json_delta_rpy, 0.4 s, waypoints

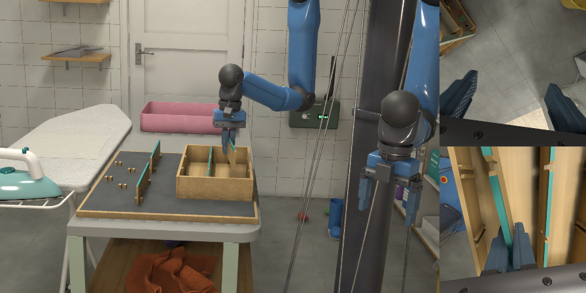R 351 -254 121, 3 2 -100, 75 -66 1, 9. L 493 325 148, 0 0 -100, 0 100 0, 94. Base. Camera 1490 741 585, -71 -64 -29, -68 73 4

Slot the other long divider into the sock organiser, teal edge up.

{"right": {"position": {"x": -8.6, "y": 8.1, "z": -0.4}, "rotation": {"roll": 0.4, "pitch": -0.1, "yaw": -7.2}, "grip": 0.00}, "left": {"position": {"x": 0.4, "y": -0.3, "z": -0.1}}, "base": {"forward": 0.1, "left": 0.1, "turn_left": 0.0}}
